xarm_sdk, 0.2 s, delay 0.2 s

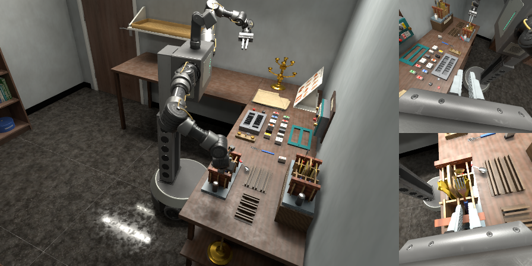R 372 -494 144, 8 62 -78, 99 -13 0, 15. L 312 465 487, 5 -79 -60, -100 -5 -2, 15. Base. Camera 430 -1484 1063, -17 79 -58, 97 25 6
right.set_servo_cartesian([371.8, -494.4, 144.3, -179.6, -38.7, 82.1])
right.set_gripper_position(114)
left.set_servo_cartesian([312.2, 464.8, 487.2, -177.7, -52.8, -89.0])
left.set_gripper_position(114)
base.move(0.0, 0.0, 0.0)

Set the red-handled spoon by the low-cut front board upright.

right.set_servo_cartesian([372.5, -493.9, 198.3, -179.0, -38.9, 81.7])
right.set_gripper_position(183)
left.set_servo_cartesian([312.0, 464.8, 487.3, -177.7, -52.8, -89.0])
